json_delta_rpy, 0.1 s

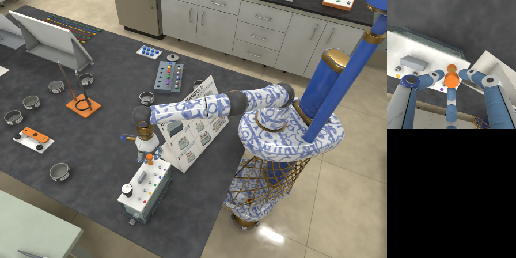R 679 77 1001, 1 0 -100, -77 -64 0, 32, tips 0 -24 147, 21 12 147, -21 12 147. Base. Camera 703 685 1924, -21 -59 -78, -96 29 4

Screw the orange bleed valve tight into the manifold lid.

{"arm": {"position": {"x": 0.4, "y": -0.1, "z": 0.1}, "rotation": {"roll": -0.2, "pitch": 0.2, "yaw": 12.6}}}
